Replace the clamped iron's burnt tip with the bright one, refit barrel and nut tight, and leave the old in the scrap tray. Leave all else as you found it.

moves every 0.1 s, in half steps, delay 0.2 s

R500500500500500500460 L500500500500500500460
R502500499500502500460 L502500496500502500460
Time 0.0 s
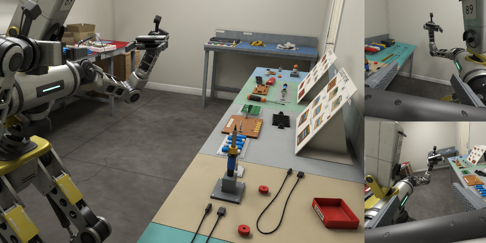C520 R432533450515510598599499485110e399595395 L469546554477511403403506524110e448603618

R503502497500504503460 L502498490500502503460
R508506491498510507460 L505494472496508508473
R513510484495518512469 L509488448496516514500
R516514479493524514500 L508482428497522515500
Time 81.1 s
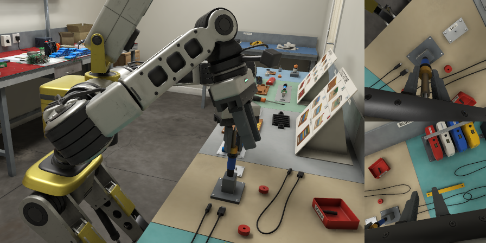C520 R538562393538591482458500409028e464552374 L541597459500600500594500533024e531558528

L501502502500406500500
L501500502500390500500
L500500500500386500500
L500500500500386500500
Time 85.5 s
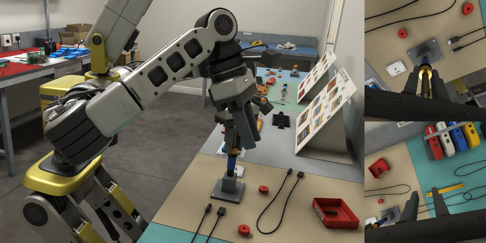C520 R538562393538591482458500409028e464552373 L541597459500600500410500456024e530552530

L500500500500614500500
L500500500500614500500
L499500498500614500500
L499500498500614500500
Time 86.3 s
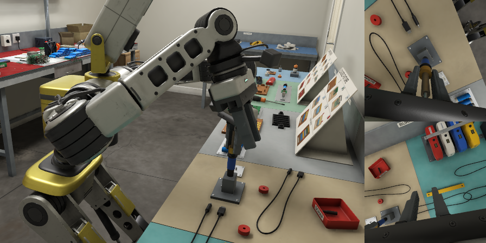C520 R538562393538591482458500409028e464552374 L541597459500600500464500593024e530556529

L499498498500614500500
L499498498500614500500
L498498501500612500500
L498498501500596500500
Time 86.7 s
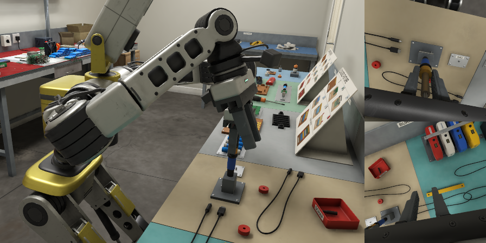C520 R538562393538591482458500409028e464552373 L541597459500600500545500589024e531557529

L498498501500574500500
L498498501500542500500
L499498498500516500500
hold
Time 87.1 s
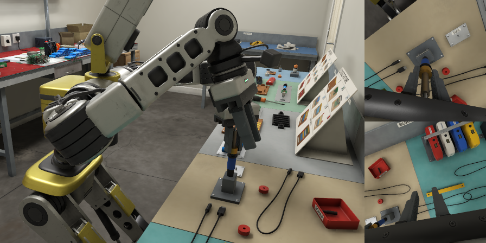C520 R538562393538591482458500409028e464552374 L541597459500600500591500540024e531558529

hold
L498498501500488500511
L498498501500472500500
L500500500500438500500
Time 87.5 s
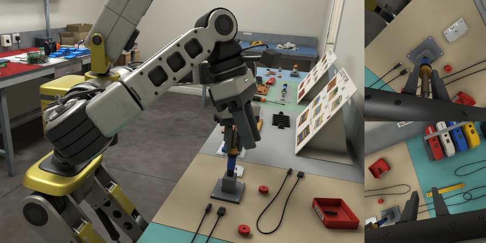C520 R538562393538591482458500409028e464552374 L541597459500600500594500534024e531558528

L502502499500406500500
L500500500500388500500
L500500500500386500500
L501500502500386500500
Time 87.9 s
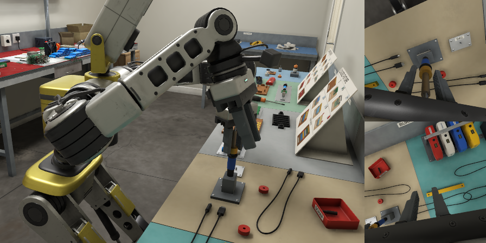C520 R538562393538591482458500409028e464552374 L541597459500600500572500569035e531558529

L500500500500386500500
L500500500500386500500
L500500500500386500500
L500500500500386500500
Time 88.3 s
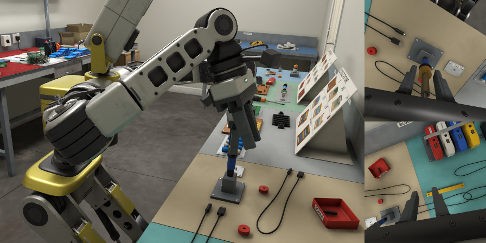C520 R538562393538591482458500409028e464552373 L541597459500600500497500600035e531557529

L500500500500386500500
L500500500500386500500e497484505
L500500500500386500500
L500498500500386500500
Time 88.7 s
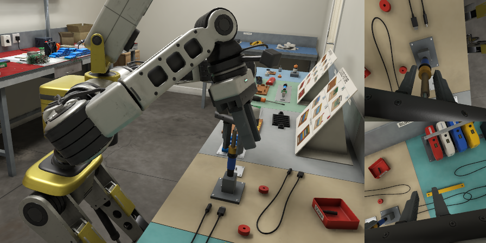C520 R538562393538591482458500409028e464552373 L541597459500600500424500566035e530555529

L500500500500386500500
L500500500499386498500
L500500500500386500500
L500500500500386500500
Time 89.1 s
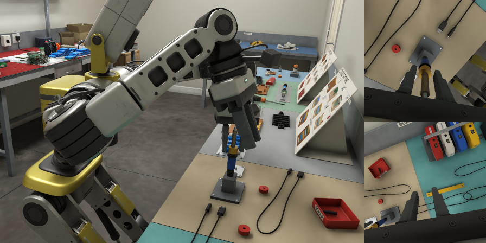C520 R538562393538591482458500409028e464552373 L541597459500600500401500488035e530552529

L500500500500386500500
L500500500500386500500
L500500500500386500500
L500500500500386500500
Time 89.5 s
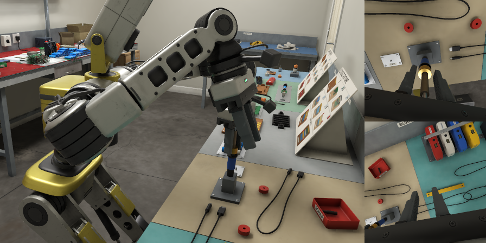C520 R538562393538591482458500409028e464552373 L541597459500600500442500419035e529550530

L500498500500386500500
L500500500500386500500
L500500500500386500500
L500500500500386500500
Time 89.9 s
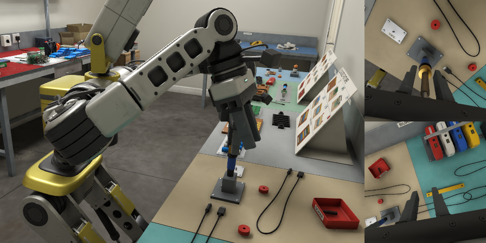C520 R538562393538591482458500409028e464552373 L541597459500600500521500402035e528547530

L500500500500390500500
L500500500500404500500
L500500500500428500465
L500500500500470500500
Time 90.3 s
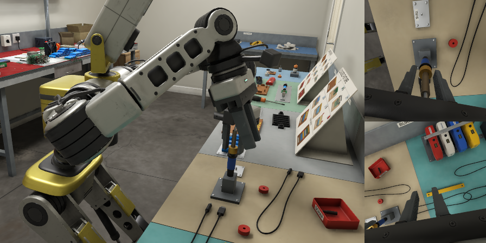C520 R538562393538591482458500409028e464552373 L541597459500600500586500449035e527544530

L498500501501512502500
L498500501501558502500
L498500501500592500500
L500498500500610500500
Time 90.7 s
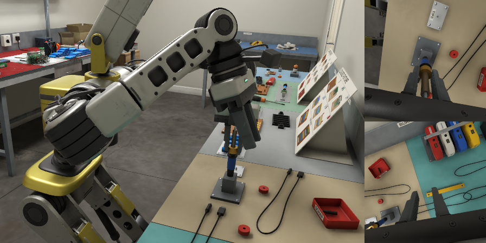C520 R538562393538591482458500409028e464552373 L541597459500600500596500473024e527543530

L500498500500612500500
L500498500500612500500
L500498500500612500500
L500498500500612500500
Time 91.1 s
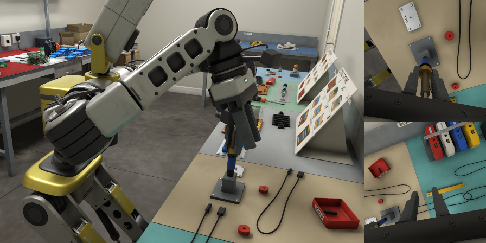C520 R538562393538591482458500409028e464552373 L541597459500600500553500415024e528546530

L500498500500612500500
L500498500500612500500
L500496500500612500500
L500496500500612500500
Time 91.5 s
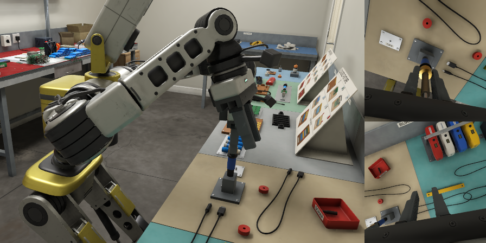C520 R538562393538591482458500409028e464552374 L541597459500600500475500403024e529550530

L500496500500612500500
L499496498500612500500
L499496498500612500500
L499496498500612500500
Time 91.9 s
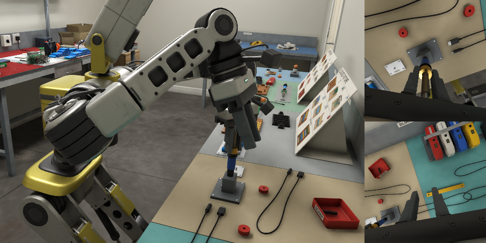C520 R538562393538591482458500409028e464552373 L541597459500600500412500452024e530552530

L499496498500612500500
L499496498500612500500
L499494498500612500500
L499494498500612500500
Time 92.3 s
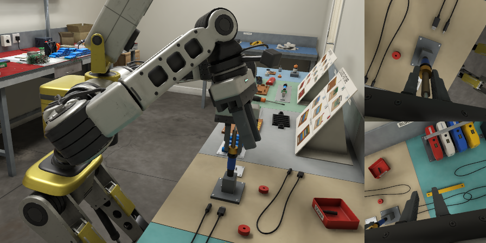C520 R538562393538591482458500409028e464552374 L541597459500600500405500531024e530554529

L499494498500612500500
L497494500500614500500
L500494500500612500500
L500494500500598500500
